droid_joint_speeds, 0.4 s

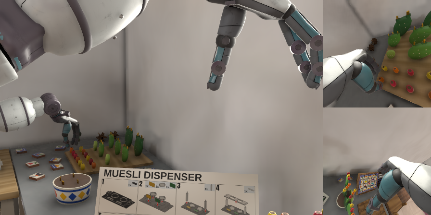R joints 71 69 -32 92 47 -91 42, 697 -651 560, 8 -6 -99, 80 -59 10, 119, tips 21 -14 152, 30 130 154, 6 130 155. L joints 6 37 18 95 15 -70 37, 545 688 68, 0 1 -100, -69 -72 0, 33, tips 21 -31 153, 33 -85 155, 9 -84 155. Torso joints 558. Camera 363 -1115 629, 34 92 -21, 94 -35 1

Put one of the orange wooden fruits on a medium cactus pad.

[0.00, 0.00, 0.00, 0.00, 0.00, 0.00, 0.00, 0.00, 0.000, 0.000, 0.000, 0.000, 0.000, 0.000, 0.000, 0.000, 0.000, 0.00, -0.04, -0.03, -0.08, -0.04, 0.08, 0.00, 0.87, 0.000, -0.019, 0.001, 0.000, 0.021, 0.000, 0.000, 0.017, 0.000, 0.000]
